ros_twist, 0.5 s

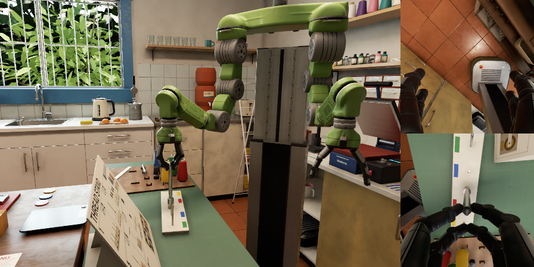R 461 -280 179, 0 0 -100, 70 -72 0, 9, tips 18 -13 146, 18 12 146, -18 5 146, -18 -6 145. L 358 287 207, 0 0 -100, 0 -100 0, 126, tips 18 74 147, 18 -74 147, -18 -74 147, -18 74 147. Base. Camera 1263 288 484, -86 -47 -18, -48 88 1

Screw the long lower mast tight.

right_twist: {linear: {x: -0.006, y: 0.007, z: 0.001}, angular: {x: 0.00, y: 0.00, z: -0.44}}
right_gripper: {position: 0.000}
right_thumb: {thumb_x: 0.000, thumb_y: 0.000, thumb_z: 0.000}
right_index: {index_x: 0.000, index_y: 0.000, index_z: 0.000}
right_middle: {middle_x: 0.000, middle_y: 0.000, middle_z: 0.000}
right_ring: {ring_x: 0.000, ring_y: 0.000, ring_z: 0.000}
left_twist: {linear: {x: 0.000, y: 0.000, z: 0.000}, angular: {x: 0.00, y: 0.00, z: 0.00}}
left_gripper: {position: 0.126}
left_thumb: {thumb_x: 0.000, thumb_y: 0.000, thumb_z: 0.000}
left_index: {index_x: 0.000, index_y: 0.000, index_z: 0.000}
left_middle: {middle_x: 0.000, middle_y: 0.000, middle_z: 0.000}
left_ring: {ring_x: 0.000, ring_y: 0.000, ring_z: 0.000}
cmd_vel: {linear: {x: 0.000, y: 0.000}, angular: {z: 0.000}}
